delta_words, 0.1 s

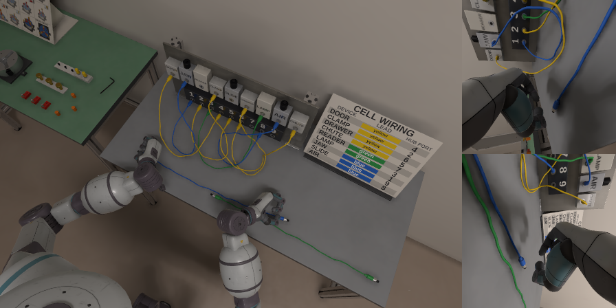R 194 1222 311, 75 62 -22, 33 -7 94, 7, tips 24 39 133, 26 78 135, 9 54 93. L -390 1222 594, -68 62 39, -45 7 -89, 6, tips 24 -39 133, 27 -77 135, 9 -54 92. Base. Camera 1279, 0 91 42, 100 0 0

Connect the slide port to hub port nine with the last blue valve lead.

R right 8 down 10 near 5 tipaway 0 close 1t500500500i500499500m500500500 L left 1 down 9 near 1 tipaway 0 open 1t500500500i500500501m500500500 B500500500
